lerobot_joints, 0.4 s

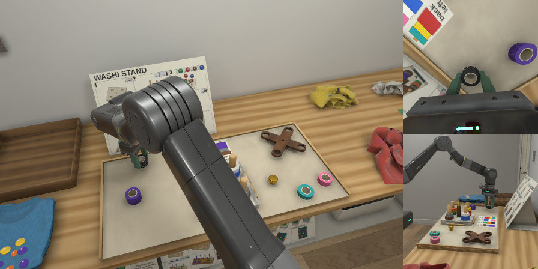R joints -27 60 54 0 67 -27, 676 244 56, 0 0 -100, -81 58 0, 42. Torso joints 428. Base. Camera 19 176 741, 72 -16 -68, -25 -97 -3
{"j1.pos": -27.1, "j2.pos": 59.6, "j3.pos": 53.6, "j4.pos": 0.2, "j5.pos": 66.6, "j6.pos": -27.4, "grip.pos": 38, "t1.pos": 428.3, "forward.pos": 0.0, "left.pos": 0.0, "turn_left.pos": 0.0}

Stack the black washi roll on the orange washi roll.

{"j1.pos": -25.1, "j2.pos": 45.7, "j3.pos": 71.0, "j4.pos": 0.1, "j5.pos": 63.1, "j6.pos": -29.8, "grip.pos": 34, "t1.pos": 428.3, "forward.pos": 0.0, "left.pos": 0.1, "turn_left.pos": 0.0}
